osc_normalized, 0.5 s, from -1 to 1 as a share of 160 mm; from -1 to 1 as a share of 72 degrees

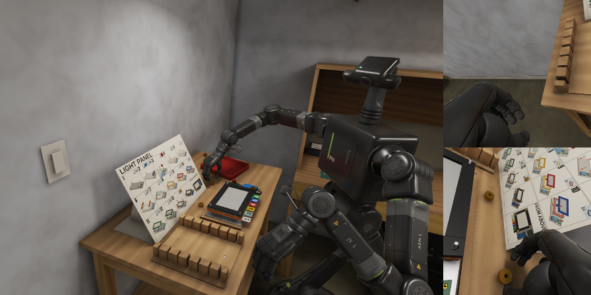R 508 -324 36, 0 0 -100, 86 50 0, 38, tips 15 21 124, 24 73 126, 6 73 126, -10 40 66, -21 39 59. L 433 320 124, 0 0 -100, -97 -24 0, 18, tips 15 -30 125, 21 -63 125, 4 -64 126, -13 -64 121, -27 -65 109. Base. Camera 651 786 656, -15 -92 -37, -99 14 6

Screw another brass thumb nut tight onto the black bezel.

[-0.001, -0.001, -0.134, 0.000, 0.000, 0.000, 0.21, 0.000, 0.000, 0.000, 0.000, 0.000, 0.000, 0.000, 0.000, 0.000, 0.000, 0.000, 0.000, 0.000, 0.000, 0.000, 0.000, 0.000, 0.000, 0.000, 0.000, 0.000, 0.62, 0.000, 0.000, 0.000, 0.000, 0.000, 0.000, 0.000, 0.000, 0.000, 0.000, 0.000, 0.000, 0.000, 0.000, 0.000, 0.000, 0.000, 0.000]
